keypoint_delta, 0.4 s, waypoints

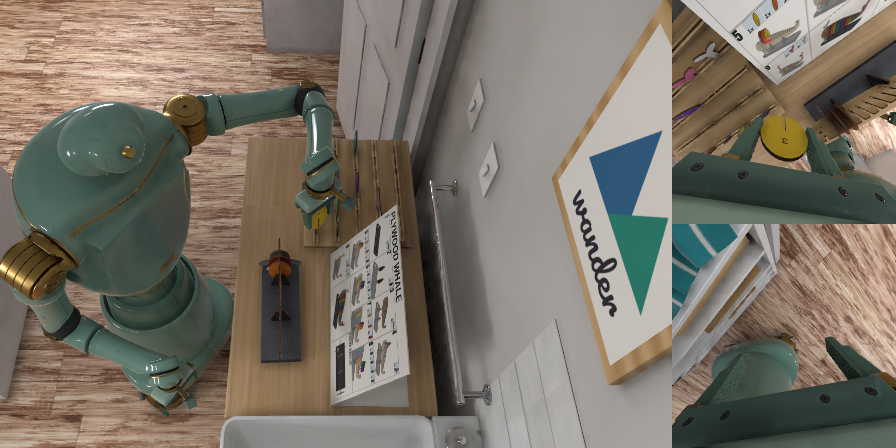R -349 1591 432, 0 100 0, -52 0 -86, 110. L 19 1202 778, 0 100 1, -74 1 -68, 57. Base. Camera 2200, 4 85 53, 100 -5 0

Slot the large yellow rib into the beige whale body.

R500500500 L430485413488500535509501462 B500500500
